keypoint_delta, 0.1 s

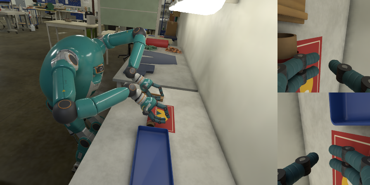R 176 488 653, 82 55 -14, -54 83 9, 15, tips 0 -16 145, 12 16 147, -12 16 147. L 173 481 865, 82 55 -14, 54 -84 -8, 14, tips 0 16 146, 12 -15 146, -12 -15 146. Base. Camera 554, 4 47 88, 100 -8 0

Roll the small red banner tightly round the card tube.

R497494500503496500498504501t500499500i500501500m500501500 L500503500502498499497505500t500500500i500499501m500499501 B500500500
